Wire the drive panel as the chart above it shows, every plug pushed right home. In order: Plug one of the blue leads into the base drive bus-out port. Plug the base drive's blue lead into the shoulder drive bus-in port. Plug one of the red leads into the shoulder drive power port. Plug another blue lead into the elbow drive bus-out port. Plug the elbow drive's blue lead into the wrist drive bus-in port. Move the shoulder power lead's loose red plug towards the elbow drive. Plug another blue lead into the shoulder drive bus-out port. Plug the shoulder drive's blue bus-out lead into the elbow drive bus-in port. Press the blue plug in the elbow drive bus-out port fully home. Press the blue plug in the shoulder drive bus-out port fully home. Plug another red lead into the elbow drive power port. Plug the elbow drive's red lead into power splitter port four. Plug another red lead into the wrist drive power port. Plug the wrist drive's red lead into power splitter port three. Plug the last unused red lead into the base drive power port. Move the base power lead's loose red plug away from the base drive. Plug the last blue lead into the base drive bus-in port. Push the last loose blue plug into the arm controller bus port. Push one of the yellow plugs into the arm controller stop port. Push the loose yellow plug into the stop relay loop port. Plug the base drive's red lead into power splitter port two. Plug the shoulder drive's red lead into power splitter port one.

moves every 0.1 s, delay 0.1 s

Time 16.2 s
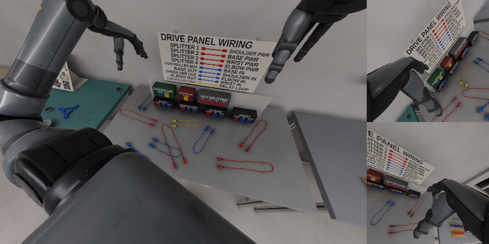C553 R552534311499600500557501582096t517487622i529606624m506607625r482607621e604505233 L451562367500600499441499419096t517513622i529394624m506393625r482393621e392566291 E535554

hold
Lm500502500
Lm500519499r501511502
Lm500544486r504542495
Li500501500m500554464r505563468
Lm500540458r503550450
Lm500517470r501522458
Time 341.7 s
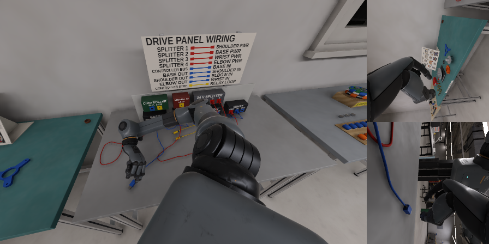C544 R446635300469563429584482448016t517524623i526569624m506544575r487540566e520583346 L351580194423563494522517404016t517476623i525431625m506456575r487460566e454543110 E438544

R500500500
R499500500
hold
R499502500t500501501i500499501
R497510501499500498500t500502500i500498500
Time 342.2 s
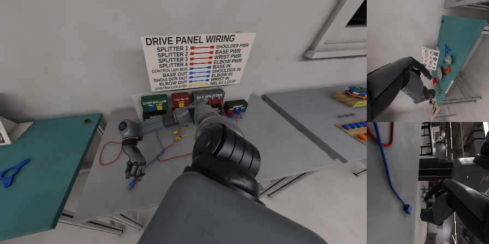C544 R446635300469563429583482448016t517524623i526569624m506544575r487540566e520583346 L351580194423563494522517404016t517476623i525431625m506456575r487460566e454543110 E438544

R494519502499500496500t501507499i500493499m500500498r500500498
R494523502499500496500t500501500i500499500m500500501r500500501
R495522501500500496500m500500501r500500501
R498518501m500500501
R500513500
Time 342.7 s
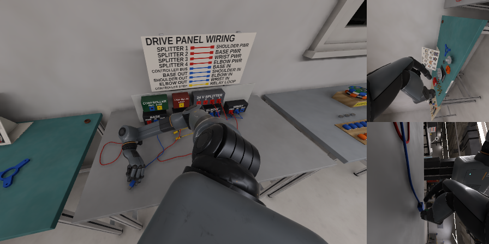C544 R443645301473564428582476448013t517526623i525567625m506544575r487540567e514588344 L351580194423563494522517404016t517476623i525431625m506456575r487460566e454543110 E438544

R501507500t500499500i500501500
hold
Rt503502501i499496500
Rt504503501
Rt504503501i500495500
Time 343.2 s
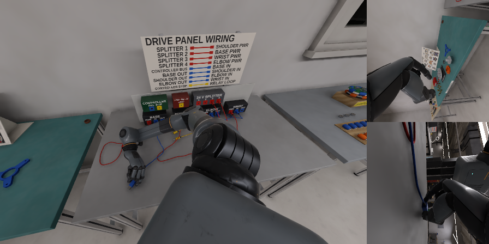C544 R443647301473564428582477448010t513528623i525566625m506544575r487540567e513589343 L351580194423563494522517404016t517476623i525431625m506456575r487460566e453543110 E438544

Rt503505501i499494500
Rt503505500i499493499
Rt503506500i499493499
Rt502506500i499492499
R499503499500500500500t502501500i499496499
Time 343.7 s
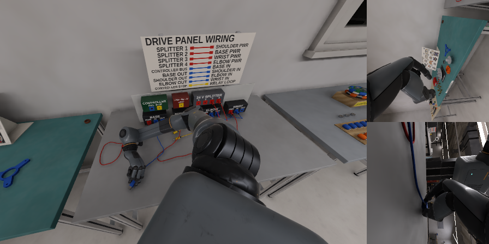C544 R443647301473564428582476448003t515533624i525562626m506544575r487540567e513589343 L351580194423563494522517404016t517476623i525431625m506456575r487460566e453543110 E438544

Rt502505498i499492497m500500499r500500499
Rt503510496i499487495m500500497r500500497
Rt503513495i499484494
R499503500m500500497r500500497
Rm500500497r500500497
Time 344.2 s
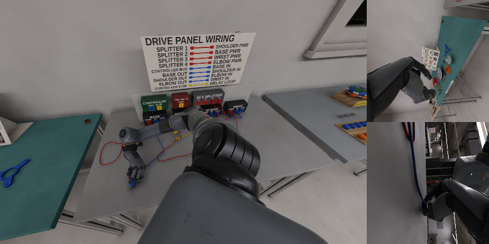C544 R443647301474564427582476449000t515536623i525561625m506544572r487540564e512589343 L351580194423563494522517404016t517476623i525431625m506456575r487460566e453543110 E438544

Rt503511497m500500497r500500497
Rm500500497r500500497
Rt503514496i498482493m500500497r500500497
R499500500t504519493i498477490m500500497
R499494501m500500497r500501498
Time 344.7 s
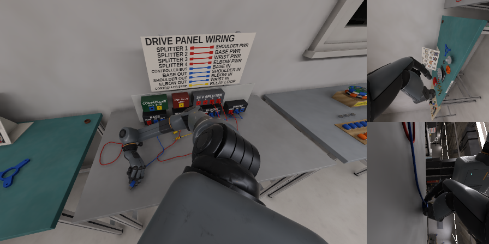C544 R443647301474564427582476449000t514536623i525561625m506544567r487540559e512589343 L351580194423563494522517404016t517476623i525431625m506456575r487460566e453543110 E438544

R500482503t505519493i498477490m500500497
R502470507500503500500t506513496i499483494r500501498
R507465517500513500500t506508498i499489496m500501498r500501499
R511467527500524499500t506510497i499487495r500501499
R514474532499532499500t506513496i499485494
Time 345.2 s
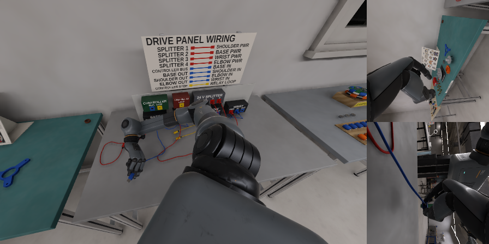C544 R445634306464564432575476438001t514535623i525560625m506545564r487542557e520583346 L351580194423563494522517404016t517476623i525431625m506456575r487460566e454543110 E438544

R514482533498536499500t505517494i499483493r500501500
R513487531498537499500t505519493i499481492
R511489529498538500500t505521492i498479491
R510489527497538500500t506522492i498478490e542449489
R509489526497536500500e526439489
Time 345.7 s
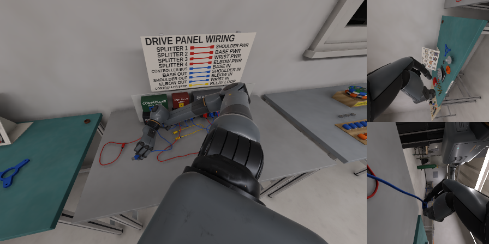C544 R450625324431564467520473406000t513535623i525559625m506545563r486543557e549565345 L351580194423563494522517404016t517476623i525431625m506456575r487460566e453543110 E438544

R507492521499530500500e508437491
R505495516499524500500e490438493
R504497513499521501500
R504497515499523501500
R505495521500530500500
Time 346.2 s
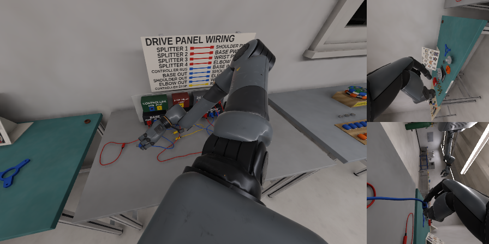C544 R453622335423564501474470408000t513535623i525559625m506545563r486543557e551532341 L351580194423563494522517404016t517476623i525431625m506456575r487460566e453543110 E438544

R506491526500535500500
R508490528500538500500
R508491526500535501500
R507493521500527501500e496485490
R505494518500520500500e473480492
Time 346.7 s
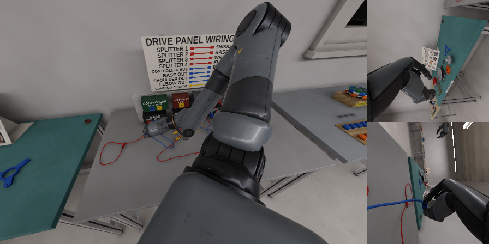C544 R457617349436564544427468440000t513535623i525559625m506545563r486543557e545515334 L351580194423563494522517404016t517476623i525431625m506456575r487460566e453543110 E438544

R504495517500517500500e447474491
R502497514500516500500e439478490
R500496520500522501500e460488492
R501492533500531501500t508521492e498498498
R502491541500529501500e525506505
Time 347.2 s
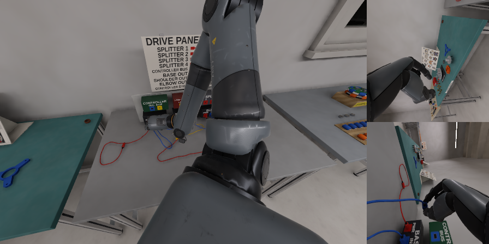C544 R460615360456564563410467471000t513535623i525559625m506545563r486543557e525505330 L351580194423563494522517404016t517476623i525431625m506456575r487460566e454543110 E438544

R500493543500519501500e534513509
R497496539500509500500e530516510
R495498531500504500500e519513508
R496499519e509508505
R498499507t508518494i498481492
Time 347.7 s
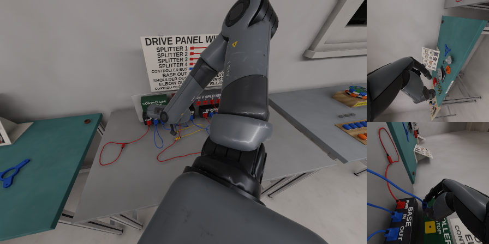C544 R459612380473564572406466495000t513535623i525559625m506545563r486543557e537511333 L351580194423563494522517404016t517476623i525431625m506456575r487460566e453543109 E438544

Rt508511497i499487495
Rt507509497i499490496
Rt506510497
Rt504511497
Rt502512497
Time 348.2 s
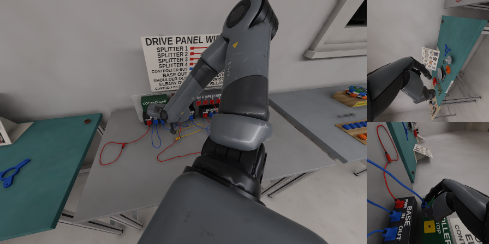C544 R459612380473564572406466494002t517533623i525560625m506545563r486543557e538512334 L351580194423563494522517404016t517476623i525431625m506456575r487460566e453543110 E438544

hold
hold
hold
hold
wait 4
R497497504502500495500
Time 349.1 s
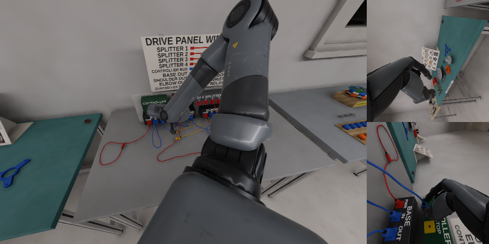C544 R459612380473564572406466494002t516534624i525560625m506545563r486543557e538512334 L351580194423563494522517404016t517476623i525431625m506456575r487460566e454543110 E438544

R494494506503500491500
R495496504502500493500t502512496i499488496
Rt502511497i499490497
hold
hold
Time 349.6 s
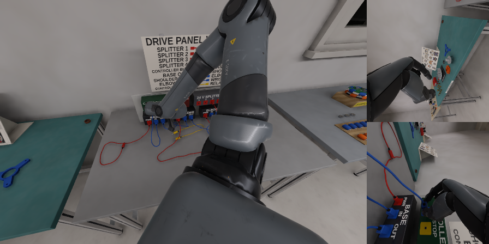C544 R457611382478564574404474494002t515534623i525560625m506545563r486543557e535509332 L351580194423563494522517404016t517476623i525431625m506456575r487460566e454543110 E438544

R500500500
hold
hold
hold
hold
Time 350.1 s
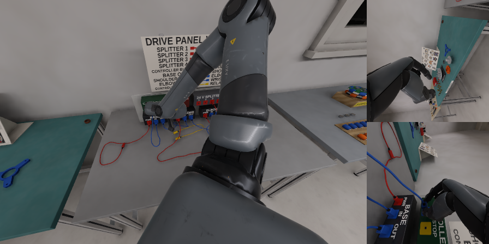C544 R457611382478564574404474494002t515534623i525560625m506545563r486543557e535509332 L351580194423563494522517404016t517476623i525431625m506456575r487460566e454543110 E438544

hold
hold
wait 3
R500499501500501501500
R500499503499501501500
R500499506
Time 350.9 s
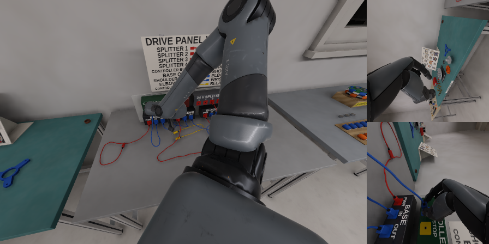C544 R457611382478564574404474494002t515534623i525560625m506545563r486543557e535509332 L351580194423563494522517404016t517476623i525431625m506456575r487460566e454543110 E438544

R499500508
hold
Rt502511497i499488496
Rt502514496i499486495
Rt502512497i499488496
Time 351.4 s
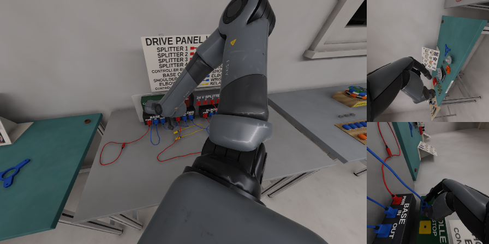C544 R457610385478564573404474495002t515534623i525560625m506545563r486543557e535510333 L351580194423563494522517404016t517476623i525431625m506456575r487460566e453543110 E438544

Rt503514496i499486495
Rt503516495i499484494
R500500502t504522492i498479491m500500501
R499500504t506534484i497468482
R498501507t509542476i497460474
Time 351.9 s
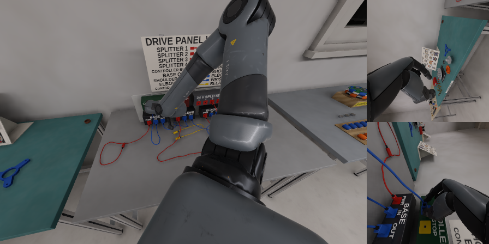C544 R457610385478564573404473495001t514535623i525559625m506545563r486543557e535510333 L351580194423563494522517404016t517476623i525431625m506456575r487460566e453543110 E438544

R497501511
R496501515t511542476i497460473
R495502517m500500499
R495502519t511541476
R496502518501501500500
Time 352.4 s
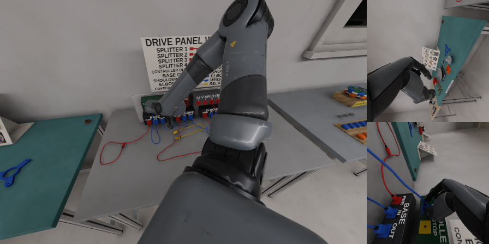C543 R456611387478565573404473495000t512536623i524558624m506545564r486543557e535511336 L351580195423563494522518404016t517476623i525431625m506456575r487460566e453543112 E438544

hold
R498504511t515538478
Rt508518489i499487491
Rt504480511i502521513m500497513r500497510
R499500504t504482510i502519512
